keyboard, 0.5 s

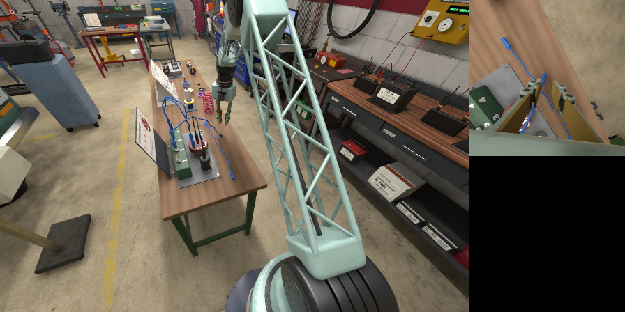R -71 641 936, -7 100 1, 95 7 -30, 30. Camera 1585, 0 72 70, 100 0 0

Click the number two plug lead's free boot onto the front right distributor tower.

> a10 f74 w21 k6 e3 l2
